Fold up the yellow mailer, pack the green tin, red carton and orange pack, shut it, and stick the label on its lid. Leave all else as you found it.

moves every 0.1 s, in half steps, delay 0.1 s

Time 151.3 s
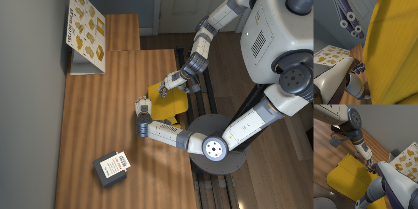C561 R535768409515599501401515492096t516478619i521604625m504606625r488607622l473601604e574741487 L503798402499596528503528404061t515491625i519415625m504416625r488415622l472413609e567728332

R490554504498502542500t498523507e529502535
R477552504497502544500t498527508
R469544502498500538500t498527507 L510502502500504500500i505501500
Rt498516503 L506502500
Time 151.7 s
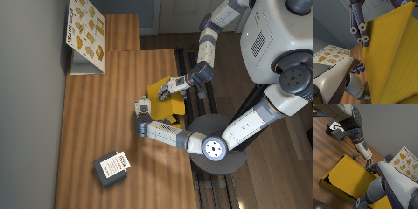C561 R532778409490599499401490493096t516492624i521605624m504606625r488607622l473601604e580742492 L502798402499596528504528404060t515491625i519416625m504416625r488415622l472413609e567728332

R499500502498500504500t499509502 Li504500500
R520470504499500493500t499503501
R533452503501500487500t499500500
R533442503502500486500t499497499
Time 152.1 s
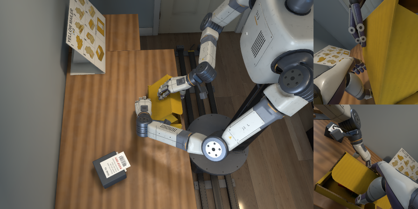C561 R534776410488599499401488492091t515500626i521605624m504606625r487607622l473601604e581742494 L503798402499596528503528404060t515491625i522416625m504416625r488415622l472413609e567728332

R525442502502500490500t500495499e489498489
R514462502500500494500t500492498
Rt501491498
Rt501493498 Li499500500
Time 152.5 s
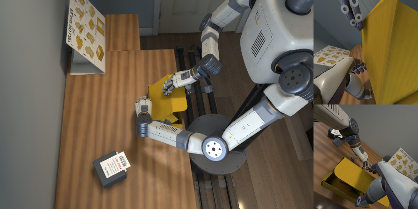C561 R538766410494600499400494492096t514494624i521604625m504606625r487607622l473601604e580742492 L503799402499596528503528404060t515491625i523416625m504416625r488415622l472413609e567727332

Rt501495499
Li499500500
Li499500500
hold
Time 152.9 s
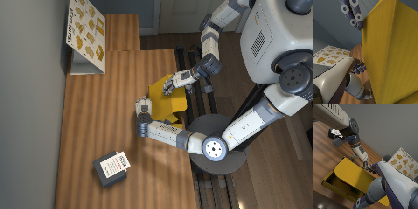C561 R539767410495600499400495492096t515487623i521604625m504606625r488607622l473601604e580742492 L503799402499596528503528404060t515491625i522416625m504416625r488415622l472413609e567727332

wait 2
R499462497501498509500t500513502i500491501m500491500r500492500l500492504
R495428496500498517500t500517501i500488500m500488500r500488500l500489505 L499500497500498500500
R486422497498498521500t500515501i500488500m500488500l500489505
R477442497498500521500t500510499i500490499m500488500r500490499e473492493
